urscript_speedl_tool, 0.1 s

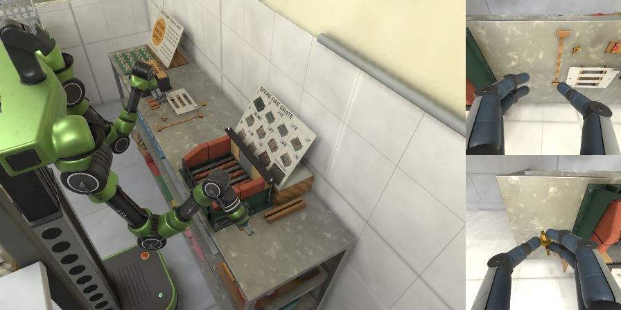R 49 1012 646, 24 96 17, -57 0 82, 8, tips 0 -12 144, 12 12 146, -12 13 146. L -362 1003 1398, 26 96 11, -39 0 92, 43, tips 0 31 145, 12 -30 146, -12 -30 146. Base. Camera 1247, 1 71 70, 100 -1 0

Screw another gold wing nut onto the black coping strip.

speedl(in_tool([0.003, 0.002, -0.003, 0.00, 0.00, 0.00]), a=5) # right
rq_move(255) # right
set_thumb([0.000, 0.000, 0.000]) # right
set_index([0.000, 0.000, 0.000]) # right
set_middle([0.000, 0.000, 0.000]) # right
speedl(in_tool([-0.003, 0.085, 0.045, 0.11, 0.20, 0.33]), a=5) # left
rq_move(184) # left
set_thumb([0.000, -0.025, 0.000]) # left
set_index([0.000, 0.025, 0.000]) # left
set_middle([0.000, 0.022, 0.000]) # left
set_base([0.000, 0.000, 0.00])
